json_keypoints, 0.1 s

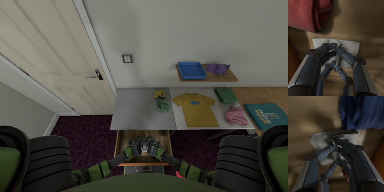R 244 -38 703, -6 12 -99, -100 -1 6, 0, tips 0 -9 145, 12 5 147, -12 3 147. L 244 30 704, -6 -13 -99, 100 1 -6, 0, tips 0 7 144, 12 -6 146, -12 -4 146. Base. Head 0 55. Camera 103 0 1693, 57 0 -82, 0 -100 0
{"right": {"points": [251.3, -52.4, 822.2, 254.3, -38.1, 702.7, 234.3, -38.3, 703.9], "thumb": [0.0, -8.6, 144.8], "index": [11.5, 4.7, 146.8], "middle": [-11.5, 2.5, 146.6]}, "left": {"points": [250.5, 45.2, 823.0, 253.6, 30.2, 703.5, 233.6, 29.9, 704.7], "thumb": [0.0, 6.6, 144.4], "index": [11.5, -6.2, 145.7], "middle": [-11.5, -4.3, 146.4]}, "base": [0.0, 0.0, 0.000], "head": [-0.001, 0.959]}

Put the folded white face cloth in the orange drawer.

{"right": {"points": [251.6, -53.2, 821.1, 254.4, -39.0, 701.5, 234.5, -39.2, 702.7], "thumb": [0.0, 18.6, 127.5], "index": [11.5, -18.5, 133.6], "middle": [-11.5, -19.7, 133.4]}, "left": {"points": [250.3, 46.2, 820.6, 253.2, 31.6, 701.1, 233.2, 31.3, 702.3], "thumb": [0.0, -19.3, 127.9], "index": [11.5, 13.6, 134.9], "middle": [-11.5, 16.9, 134.2]}, "base": [0.1, 0.0, 0.000]}
